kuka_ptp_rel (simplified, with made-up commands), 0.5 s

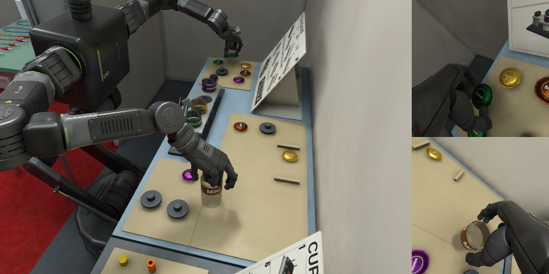R joints 121 66 -119 112 -113 55 -126, 519 -311 84, 0 0 -100, 100 0 0, 71, tips 15 4 124, 23 89 126, 6 89 126, -10 40 66, -21 40 59. L joints 118 85 -121 112 51 -81 93, 426 518 40, 0 0 -100, -49 -87 0, 26, tips 16 -19 107, 17 -75 108, 6 -45 63, -10 -42 57, -22 -42 51. Torso joints 224. Base. Camera 630 -805 660, -19 74 -65, 97 25 0

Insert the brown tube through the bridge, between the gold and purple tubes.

R: PTP_REL {A1 -0.07, A2 -0.16, A3 0.12, A4 -0.12, A5 -0.01, A6 0.23, A7 0.27}
R: GRIP(57.2)
R: SET_thumb({thumb_x -0.3, thumb_y 7.5, thumb_z 0.0})
R: SET_index({index_x 0.0, index_y -6.7, index_z 0.0})
R: SET_middle({middle_x 0.0, middle_y -8.4, middle_z 0.0})
L: GRIP(10.8)
